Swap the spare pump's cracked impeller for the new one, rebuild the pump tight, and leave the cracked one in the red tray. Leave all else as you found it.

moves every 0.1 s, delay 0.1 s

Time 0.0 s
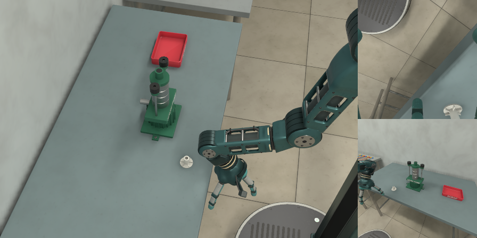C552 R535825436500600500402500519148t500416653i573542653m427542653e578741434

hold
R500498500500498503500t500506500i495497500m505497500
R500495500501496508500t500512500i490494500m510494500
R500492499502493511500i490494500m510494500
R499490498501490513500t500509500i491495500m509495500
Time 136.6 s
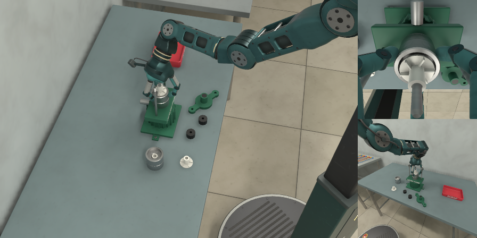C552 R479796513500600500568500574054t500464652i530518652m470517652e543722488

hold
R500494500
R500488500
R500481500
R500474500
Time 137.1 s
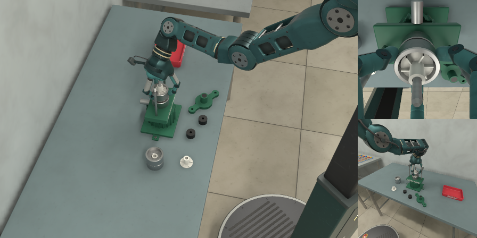C552 R479791513500600500568500574054t500464652i530518652m470517652e544723488

R500467500
R501462500
R500461500
R500463500
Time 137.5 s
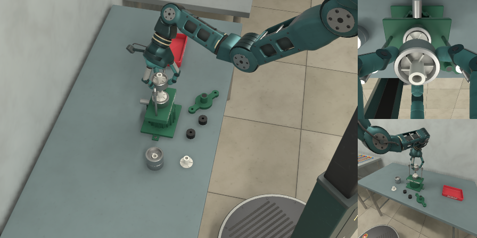C552 R479776513500600500568500574054t500464652i530518652m470517652e545724487

R500471500
R500482500
R500491500
hold
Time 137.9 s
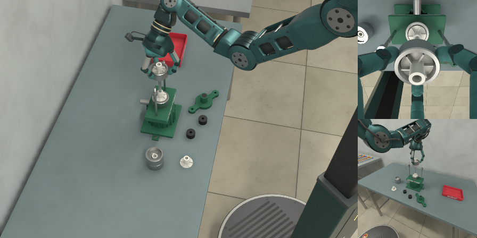C552 R479767513500600500568500574054t500464652i530518652m470517652e544723488

hold
hold
R500492497500502500500
R499485492500504500500
R498482477500508500500
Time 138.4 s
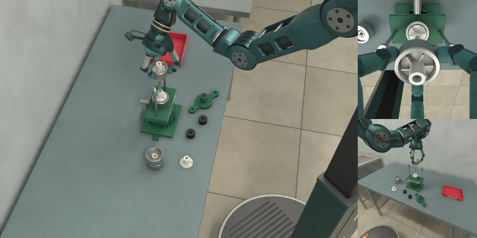C552 R479764512500600500569500572054t500464652i530518652m470517652e544723487

R497482461500511500500
R496487449500512500500
R495494446500512500500
R495502446500512500500
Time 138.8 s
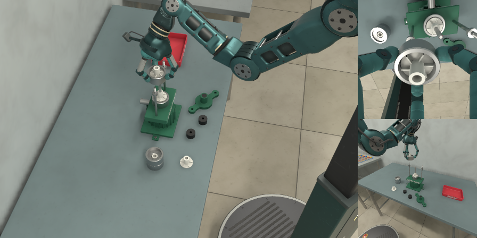C552 R478758494500600500580500560054t500464652i530518652m470517652e546729476

R495509448500512500500
R496520453499513500500
R497532460499514500500
R498542471500514500500
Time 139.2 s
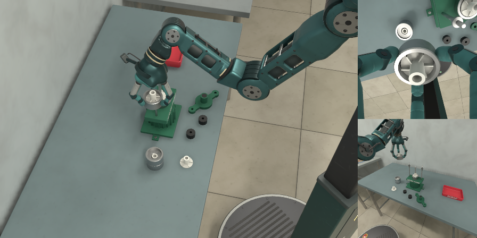C552 R476765473500600500590500544054t500464652i530518652m470517652e551734464

R498549480500513500500
R499552490500512501500
R500554496500512501500
R501555499500511500500
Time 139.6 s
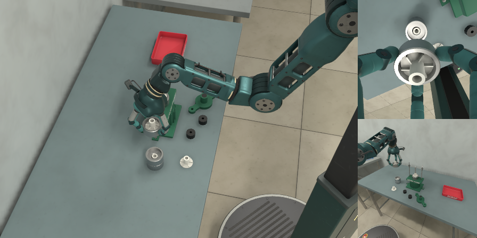C552 R475783465500600500596500528054t500464652i530518652m470517652e556737460

R500553501500510500500
R500546501500509501500
R500536501500507501500
R500524501500504501500
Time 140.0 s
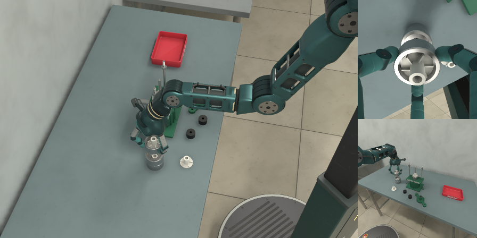C552 R475808465500600500599500511054t500464652i530518652m470517652e556737459

R500514501t500517495i479489492m521488492
Rt500506499i493496498m507496498
R500502500t500499500i501500500m499500500
R500500500t500499500
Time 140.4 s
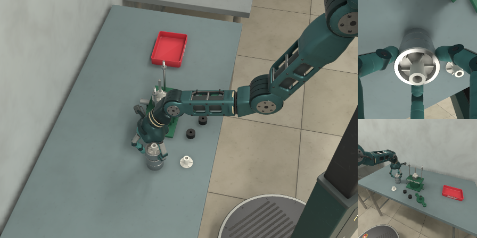C552 R475813465500600500600500509055t500463652i531518652m470518652e555736459

Rt500498500i501501500m499501500
Rt500498500i502501500m499501500
Rt500495500i505503500m495503500
Rt500494500i506504500m493504500
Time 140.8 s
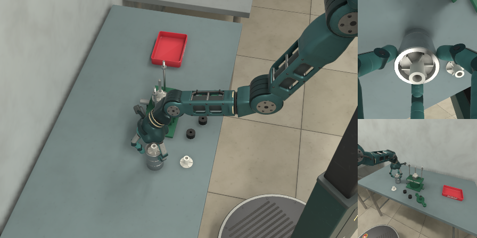C552 R475813465500600500600500509060t500461652i533519652m467519652e556736459

hold
hold
hold
hold
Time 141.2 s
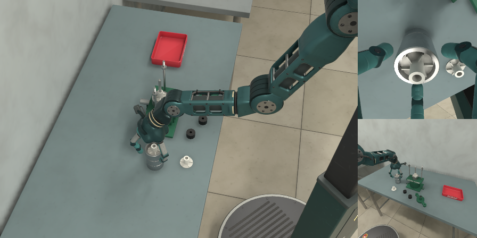C552 R475813465500600500600500509073t500455652i538522652m461522652e556737459

R500493500500498500500
R500484501500496500500
R501470503500493500500
R501459505500490500500
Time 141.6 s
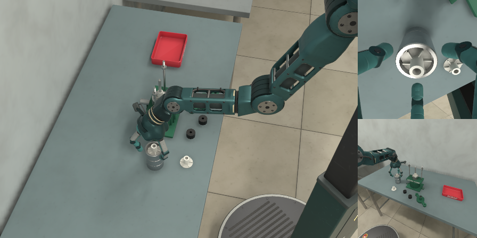C552 R475808465500600500599500513073t500455652i539522652m461522652e556737459

R501453510500488499500
R502452516500487499500
R501452518500487500500
R501452518500487499500
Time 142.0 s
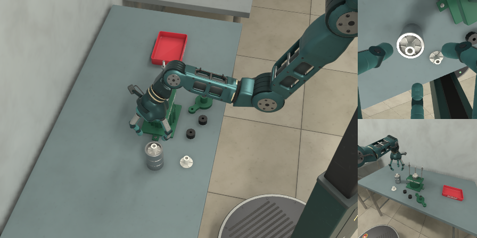C552 R476785471499600500594501533073t500455652i539522652m461523652e557737463

R501452518500487499500
R502454521500487499500
R503467530500487499500
R503482540500487499500
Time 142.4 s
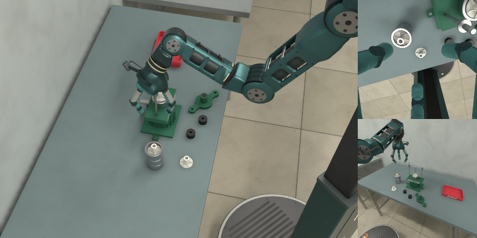C552 R477767481500600501586500551073t500455652i539522652m461523652e550733469

R504495547500487500500
R504503550500487500500
R504506549500487499500
R504505545500489500500
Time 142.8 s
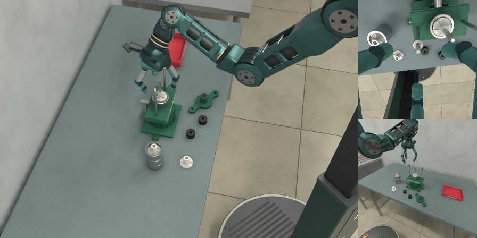C552 R478766499500600500576500565073t500455652i539522652m461523652e547729478

R503503534500492500500
R502502521500494500500
R501501510
hold
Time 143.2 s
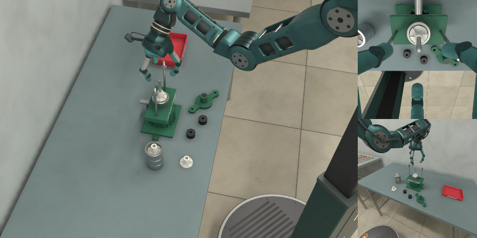C552 R479768513500600500567500574073t500455652i539522652m461523652e544723488

hold
hold
R500507500
R500517500
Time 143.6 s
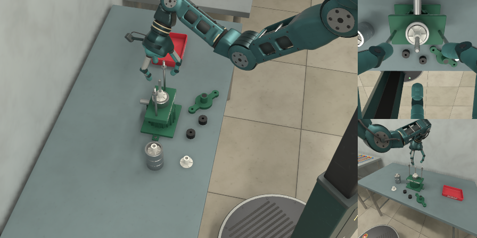C552 R479768513500600500567500574073t500455652i539522652m461523652e544723488

R500530500
R500541500
R500548499
R500549499
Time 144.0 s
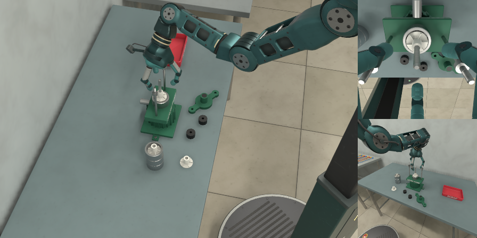C552 R479783513500600500567500574073t500455652i539522652m461523652e545723487

R500544500
R499535501t500502500i498499500m502499500
R500524501t500505499i494496499m507496499
R500515500t500502500i499499500m501499500
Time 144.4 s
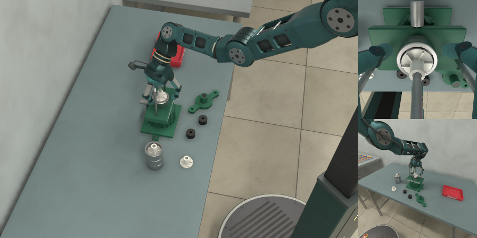C552 R479801513500600500567500574069t500457652i537521652m463522652e541719490

R500507500t500506499i492496499m508496499
R500502500t500499501i502501501m498501501
hold
Rt500501501i499500501m501499501
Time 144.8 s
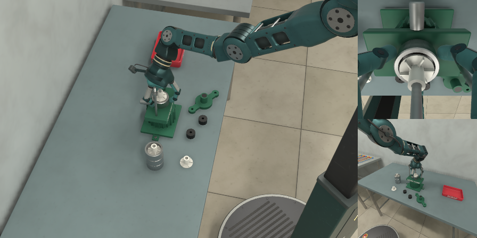C552 R479803513500600500567500574063t500460652i534520652m466520652e540718491

Rt500505500i496498500m504498500
hold
Rt500506500i496497500m505497500
Rt500501500i496498500m501500500
Rt500504499i495497499m505497499
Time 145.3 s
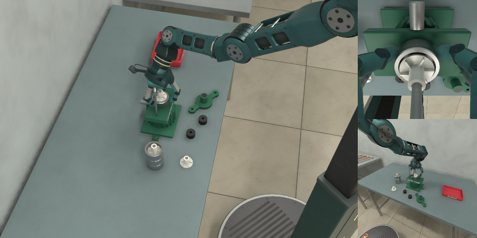C552 R479803513500600500567500574057t500463653i531518653m468518653e540718491

Rt500513496i485491495m516491495
Rt500521492i476486489m526485489
Rt500523491i473484487m528484487
hold
Ri474485488
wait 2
R500495500
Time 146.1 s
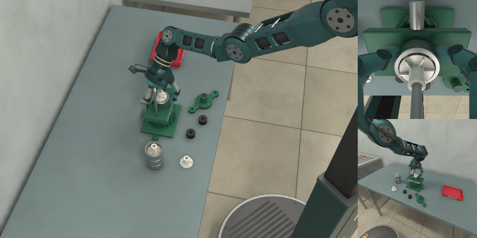C552 R479803513500600500567500574053t500465652i530517652m469518652e540718491

R500489500
R500482500
R500475500
R500468500
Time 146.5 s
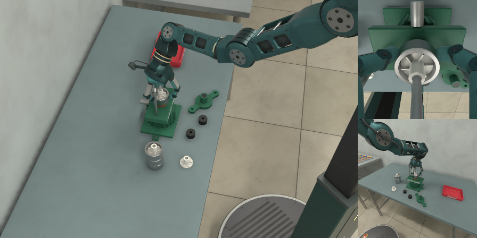C552 R479796513500600500567500574053t500465652i530517652m469518652e543722488

R500463500
R500461500
R500462499
R500462499
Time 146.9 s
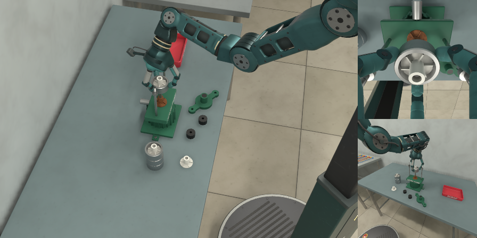C552 R479781513500600500568500574053t500465652i530517652m469518652e545724487

R500464500
R500472501
R500482501
R500491500
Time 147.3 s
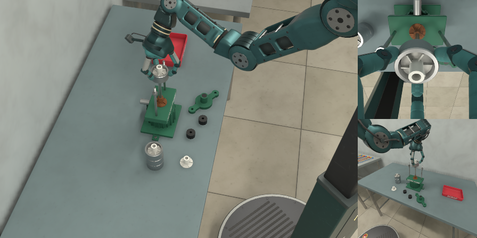C552 R479767513500600500567500574053t500465652i529517652m469518652e544723488

hold
hold
hold
R500493498500502500500
R499486494500504500500
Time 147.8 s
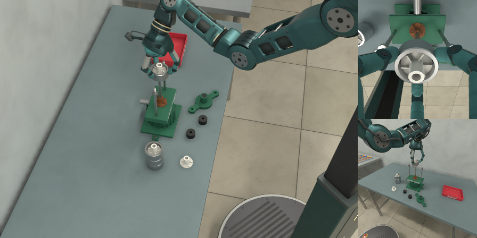C552 R479766512500600500568500574053t500465652i529517652m469518652e544723488

R498482480500508500500t500522492i476487489m527483487
R497482465500511500500
R497487455500512500500
R496493450500512500500i476487489m527483487
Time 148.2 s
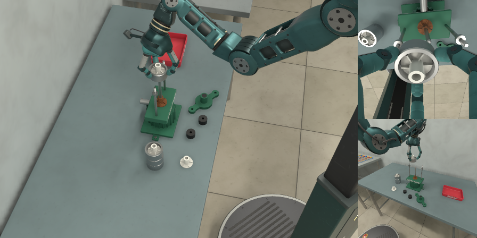C552 R478759502500600500577500564053t500465652i529517652m469518652e545727480

R496499449500512500500i476487489m527483487
R495504450500512500500i476487489m527483487
R496513454500513500500i476487489m527483487
R496524458499514500500i476487489m527483487
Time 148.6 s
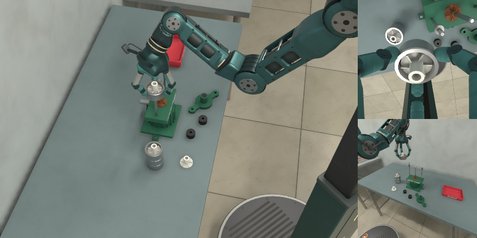C552 R476760480500600501587500549053t500465652i529517652m469518652e548732468

R497534467499514500500i476487489m527482487
R498542476500514500500i476487489m527482487
R499547485500513500500i476487489m527482487
R500549491500512500500i476487489m527482487
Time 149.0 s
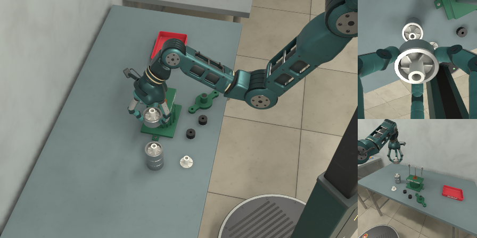C552 R475773468500600500595500532053t500465652i529517652m469518652e553735462

R500550497500511501500i476487489m527482486
R500549499500510501500i476487489m527482486
R501541501500509500500i476487489m527482486
R501531501500507500500i476487489m527482486
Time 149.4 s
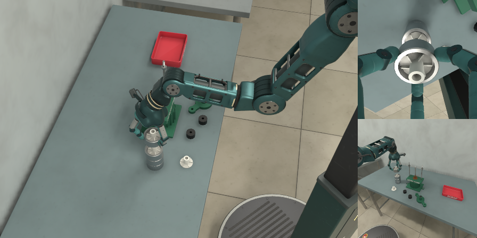C552 R475795465500600500599500515053t500465652i529517652m469518652e558737459

R500520500i476487489m526482486
R500512500t500516495i481490493m520486491
R500506500t500506499i493496498m507495498
Rt500499500i501500500m500500501
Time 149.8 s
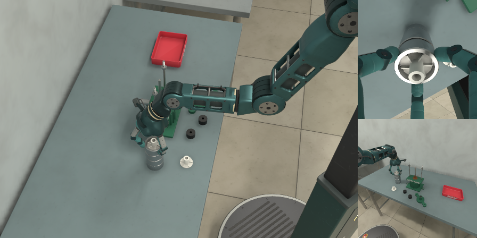C552 R475805465500600500600500509053t500465652i529517652m469518652e557737459

Rt500499500i501501500m499500500
R501502501500500500500t500498500i502501500m499501500
Rt500498500i502501500m499501500
Rt500495500i506503500m496503500
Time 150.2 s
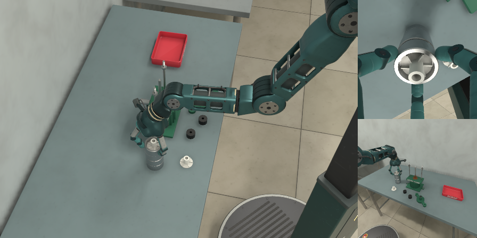C552 R475805465500600500600500509058t500462652i531518652m467519653e557737459

Rt500493500i507504500m493504500
Rt500495500m495503500
Rt500497500
hold
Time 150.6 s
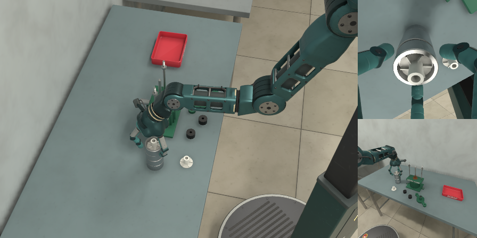C552 R475806465500600500600500509072t500456652i537522652m461522653e557737459

Ri501501501
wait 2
R500492500500498500500t500505500i495497500m505497500
R500482501500495500500t500511500i490494500m510494500
R500469504500492500500t500512500i489494500m511494500
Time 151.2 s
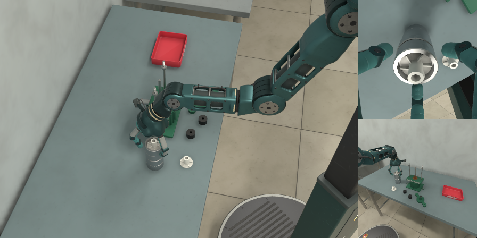C552 R475803465500600500599500511069t500457652i537521653m463521653e558737459

R501459508500488500500t500512500i489494500m511494500
R501453514500486500500t500511500i490494500m510494500
R502452519500486500500t500505499i492496498m508496498
R502452522500486499500t500501500i498499500m502499500
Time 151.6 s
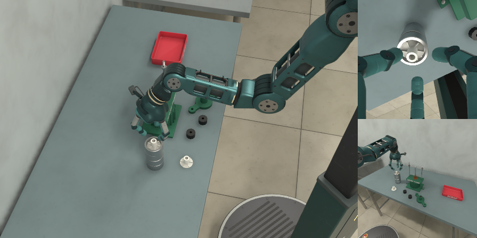C552 R475788469499600500597501526043t500471652i526515653m474515653e557737461

R502454525500485499500t500501500i498499499m502499499
R502463533500484499500t500510497i489493495m511494495
R503474542500483499500t500501500i499499500m501499500
R504488548500484499500t500503499i496498499m504498499
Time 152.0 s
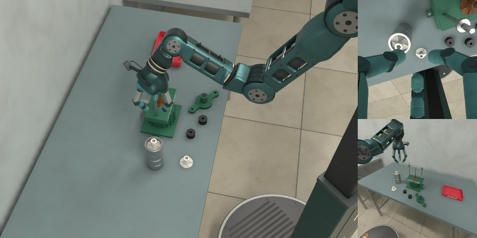C552 R477767482500600501587500550025t500478651i517510650m482510650e549732471

R505499552500485500500t500508497i490494496m510494496
R505504551500486500500t500499501i503502502m497502502
R504505547500487500500
R503504535500491500500
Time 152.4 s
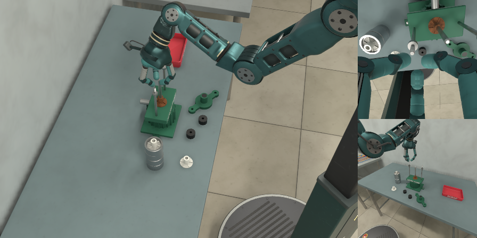C552 R478766502500600500575500566015t500482650i512507649m487507649e546727481

R502502522500494500500
R500501510
hold
hold
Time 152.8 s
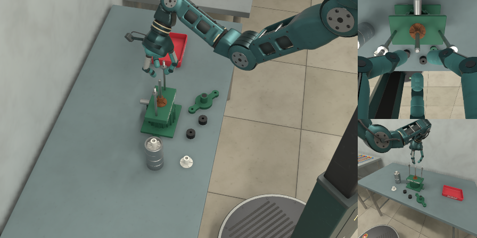C552 R479768513500600500568500574032t500476652i521512653m479512653e544723488

R500507499
R500516500
R500530500
R500541500
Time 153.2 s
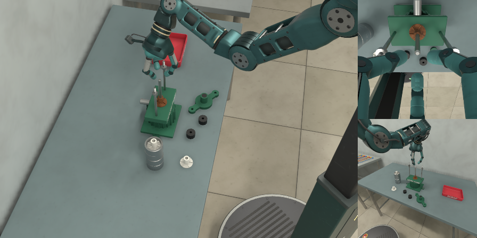C552 R479771513500600500568500574032t500476652i521512653m479512653e544723488

R501548500
R500548500
R500544500
R500536500t500502500i498499500m502499500
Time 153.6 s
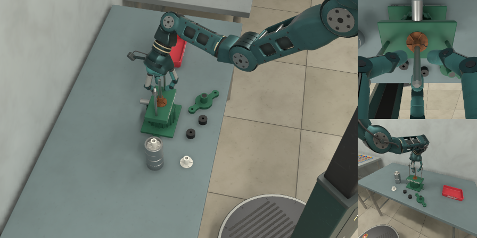C552 R479793513500600500568500573032t500476652i521512653m479512653e543722488

R500525500t500503499i496498498m504498498
R500515500t500501500i498499500m502499500
R500507500t500502499i496498498m504498498
Rt500506498i492495497m508496497
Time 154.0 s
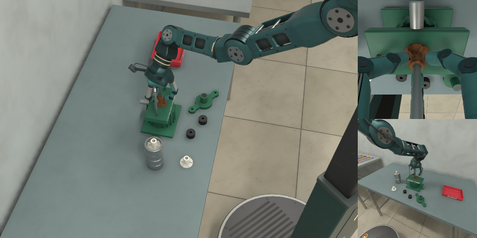C552 R479803513500600500568500573027t500478652i518511652m481511652e540719490

Rt500501500i499499500m501500500
Rt500503500i496498499m504498499
Rt500500502i504502502m496502502
R500501500t500502501
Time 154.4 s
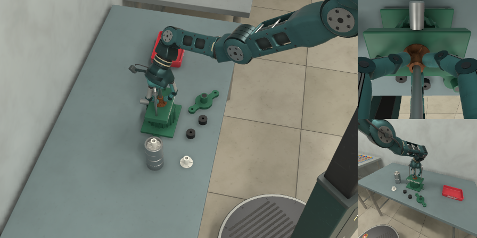C552 R479803513500600500568500573019t500481651i514508651m485509651e540719490

Rt500503501
Rt500504500
Rt500505500
Rt500503500
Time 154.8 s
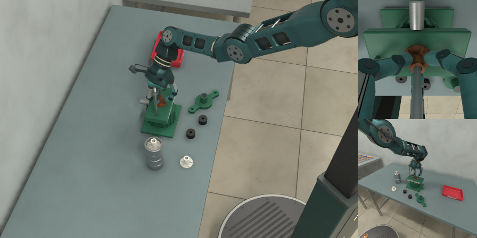C552 R479803513499600500568500574021t500485653i518510652m482510652e540719490

Rt500504498i495497498m505497498
Rt500507496i490494496m510494496
Rt500510494i487492493m513492493
Rm510494495
Rt500510495m510494495
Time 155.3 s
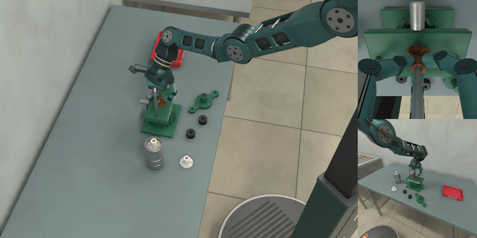C552 R479803512499600500568500574014t500486651i513508651m486508651e540719490

Ri490494495
hold
Rm510494495
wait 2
R500494500
R500487500
R501478500
R501471500
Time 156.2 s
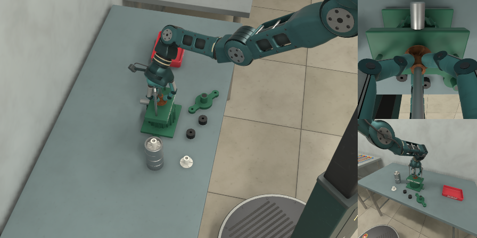C552 R479801512500600500568500573014t500487651i513508651m485508651e542720489

R501465501
R501461501
R501459500500500499500
R501458500
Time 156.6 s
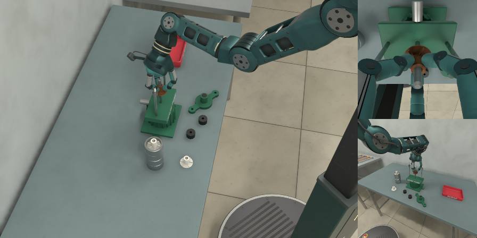C552 R479784512499600500568500573014t500486652i513508651m486508651e545724487

R501458501
R500460501t500509496i490493495m510493495
R500469500m510493494
R499479499m510493494
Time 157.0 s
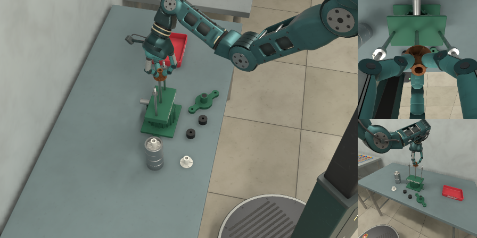C552 R479768513500600500568500573014t500487651i514508651m485508651e544723488

R499490500i490493494m511493494
R499497500
hold
Ri490493494m510493494
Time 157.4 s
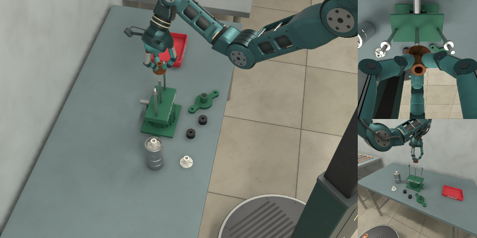C552 R479762513500600500568500573014t500487652i514508651m486508651e543722488

Ri490493494m510493494 B501500499
Ri490493494m510493494 B508500491
Ri490493494m510492494 B520500476
R500501503i490493494m510492494 B535499458
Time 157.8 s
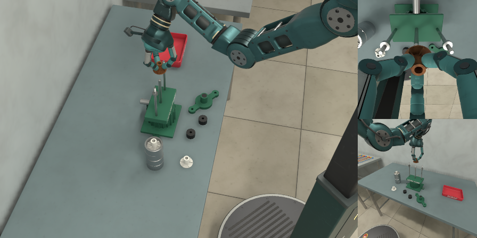C552 R479762516500600501569500572014t500487652i513508651m485508651e542722493

Ri490493494m510492494 B546498444
Ri490493494m510492494 B554497435
R500502506i490493494m510492494 B557496433
Ri490493494m510492494 B555497435
